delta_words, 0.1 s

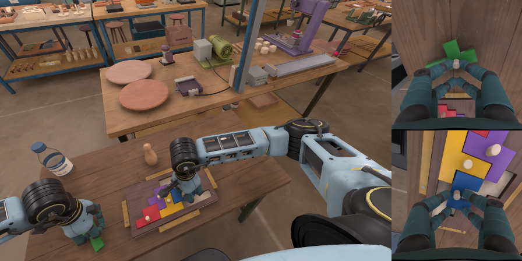R -28 572 230, 0 100 0, -67 0 74, 19, tips 18 -17 131, 19 18 131, -19 17 131, -19 -17 131. L -303 576 122, 0 100 0, -38 0 93, 6, tips 19 10 130, 19 -12 130, -19 -6 128, -19 5 128. Base. Camera 605, 0 75 66, 100 0 0

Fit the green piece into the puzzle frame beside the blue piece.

R up 3 open 1t500500500i500499500m500500500r500500500 L up 3 close 6t500484492i500525487m500516490r500484490 B500500500
